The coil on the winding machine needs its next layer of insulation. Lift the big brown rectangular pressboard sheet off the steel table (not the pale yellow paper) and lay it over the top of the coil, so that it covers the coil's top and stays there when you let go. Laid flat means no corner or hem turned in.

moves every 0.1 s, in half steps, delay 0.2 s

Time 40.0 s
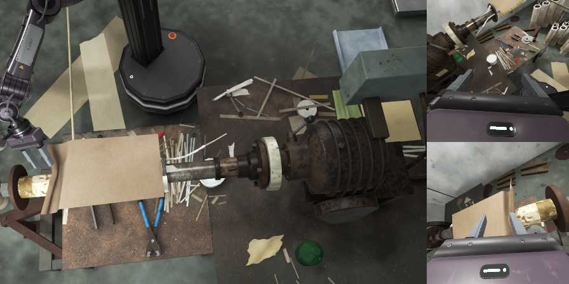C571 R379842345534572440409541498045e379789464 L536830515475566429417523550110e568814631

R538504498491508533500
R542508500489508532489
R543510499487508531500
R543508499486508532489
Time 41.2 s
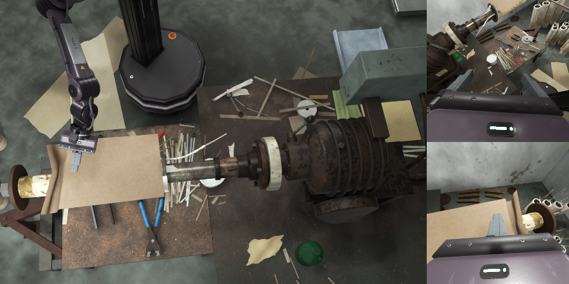C571 R403847342478563426403479511000e391777460 L537830515475566429417523550110e568814631

hold
hold
R500506503504500499500
R498516504509500499500
R495534503516500499500
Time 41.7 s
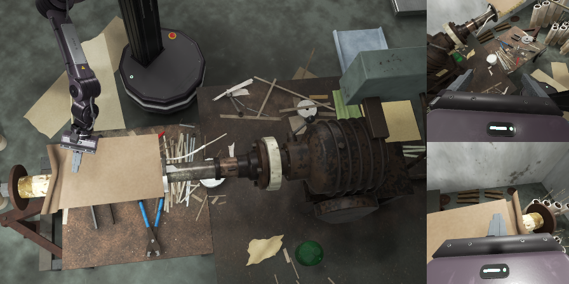C571 R403847342478563426403479511000e391777460 L536830515475566429417523550110e568814631

R496548501523500498500
R493558500526500499500
R488560501528498498500
R476546500520498498500
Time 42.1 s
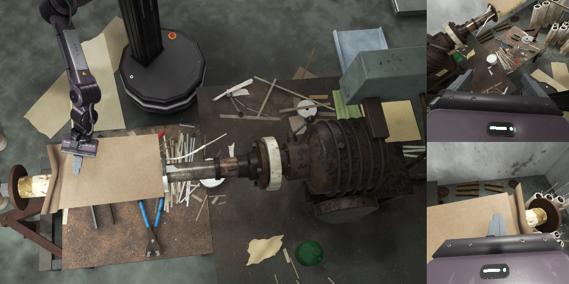C571 R402854341479572434403479508000e394781456 L536830515475566429417523550110e568814631

R467530501512500499500
R468514503
R475506503
R487500502
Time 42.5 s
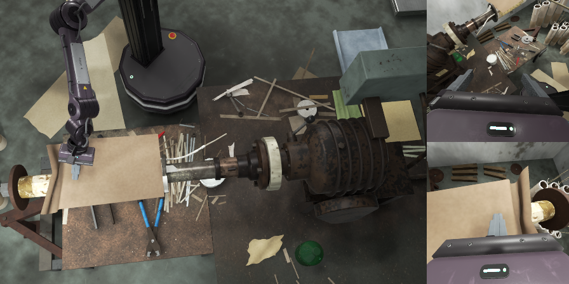C571 R398865340480582446402479505000e400787450 L537830515475566429417523550110e568814631

R495498503500500500500
hold
hold
hold
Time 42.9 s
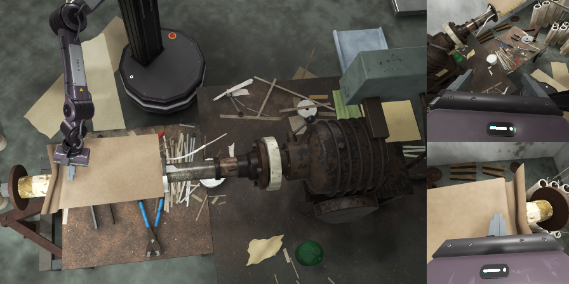C571 R394866340480582446402479505000e400788450 L536830515475566429417523550110e568814632

hold
hold
R499496506
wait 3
R499500506
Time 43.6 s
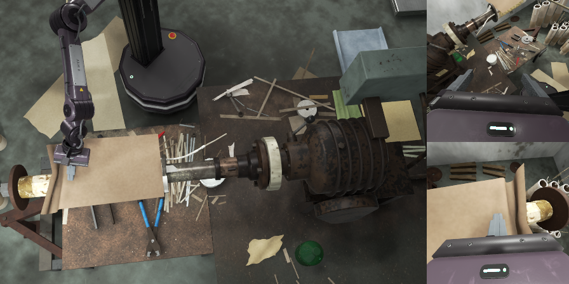C571 R394866340480582446402479505000e400788450 L536830515475566429417523550110e568814631

R499506506
R499510506
R498510504
R498512504
R498512504
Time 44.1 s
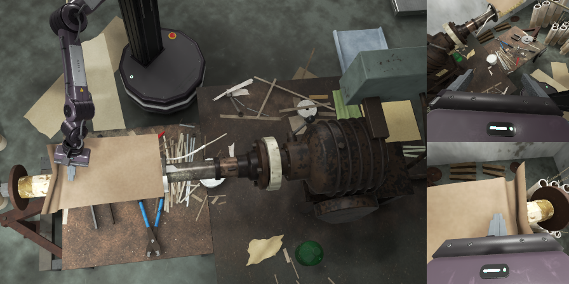C571 R394867340480582446402479505000e400788450 L536830515475566429417523550110e568814631

hold
R498514504
R493512505503500500524
R489510505
R483512504501500492536
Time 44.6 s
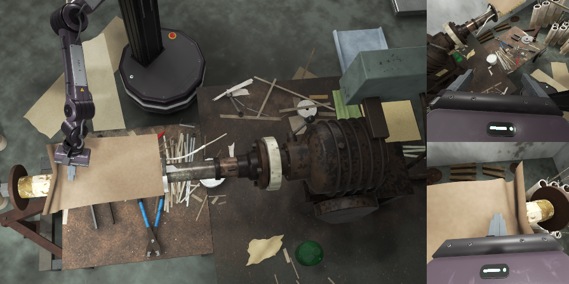C571 R394867340480581445402479505000e400789450 L537830516475566429417523550110e568814631

R477512506501500480500
R477514506501500470540
R483518504501498467529
R489520505501498467527
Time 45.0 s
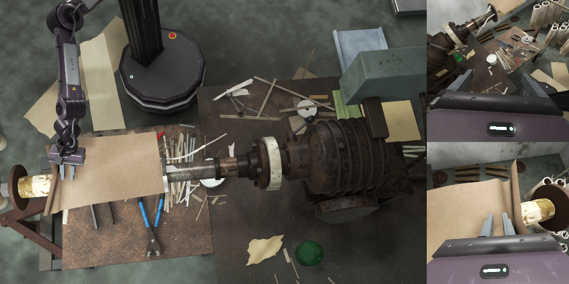C571 R391867341487583445401488505027e396790451 L536830515475566429417523550110e568814631

R496520505501498467500
R501516504501498470513
R496514505502498474500
R492514506502500482513
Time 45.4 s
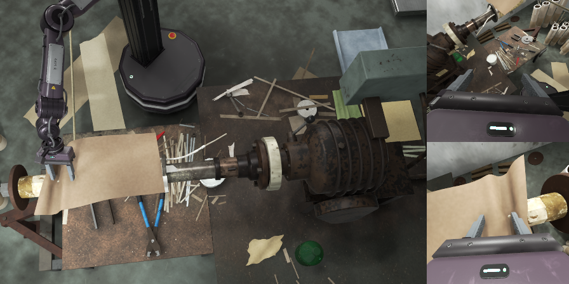C571 R387869341508583444401513505066e388797454 L536830515475566429417523550110e568814631

R484512509500500490500
R482512510500500497513
R480512509 L497498502
R478510510502502503513
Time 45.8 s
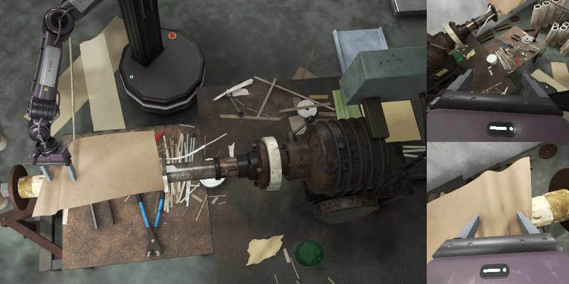C571 R386870340519581444403525504090e387802454 L537830515475566429417523550110e568814631

R478512510502502506500
R482512510503500508500
R484512509503500508500
R489514508502500503500
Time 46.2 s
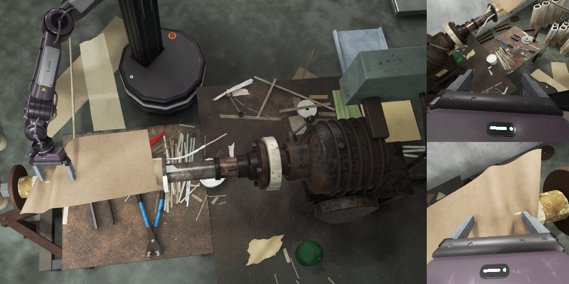C571 R382871340516581444403522504108e387802454 L537830515475566429417523550110e568814631

R494516509501502494500
R496516508503502493500
hold
R497510510504500509500
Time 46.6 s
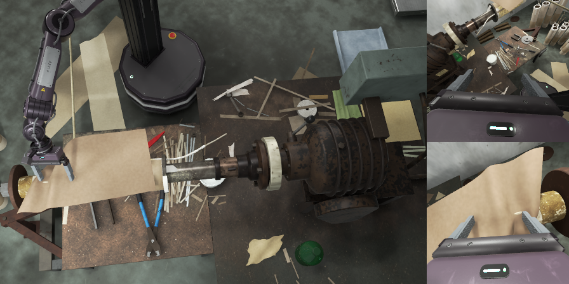C571 R381871340517580443403523504108e387803454 L537830516475566429417523550110e568814631

R497504510503502522500
R497502510503502529500
R497502510502500535500
R499504508505500538500
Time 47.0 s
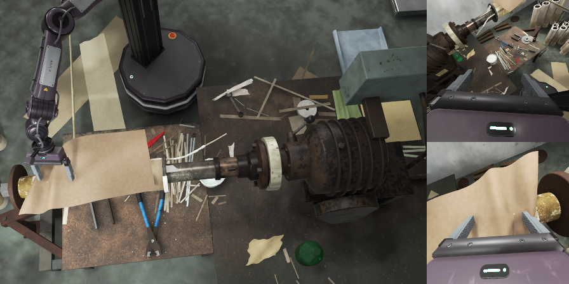C571 R380870341509582444401514504108e387800454 L537830515475566429417523550110e568814631

R499508508505502538500
R500510507504500541500
R500512507504500541500 L498500497
R501514509506502540500
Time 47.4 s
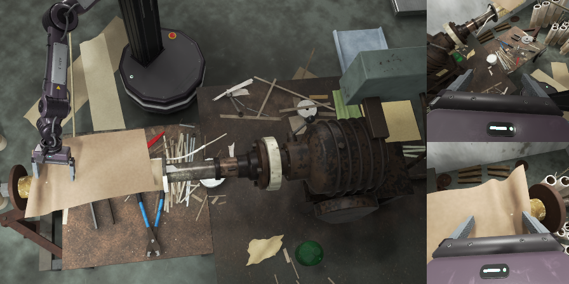C571 R381867341489582444401490505108e391794453 L537830516475566429417523550110e568814631

R503516508507502541500
R502520506507500534500
R499526506
R495532506507500510500
